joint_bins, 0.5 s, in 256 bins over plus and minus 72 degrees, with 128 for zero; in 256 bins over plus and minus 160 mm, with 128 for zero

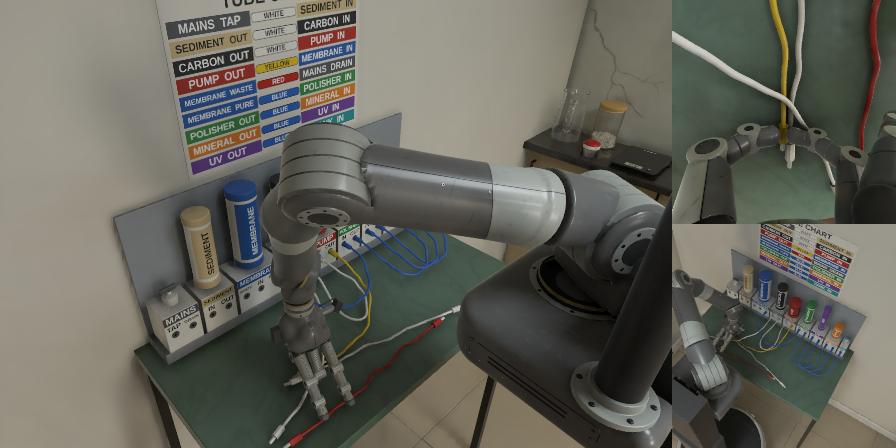R joints -63 70 -39 109 -88 -47 -12, 456 229 869, -7 1 -100, -99 11 7, 6, tips 0 -17 158, 30 125 157, 0 13 160, -30 125 157. Torso joints 969. Base. Camera -139 623 1715, 65 -53 -55, -63 -78 0

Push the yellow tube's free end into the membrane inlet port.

127 125 127 129 126 127 130 0 128 129 127 128 124 131 128 124 125 128 121 134 128 128 128 128
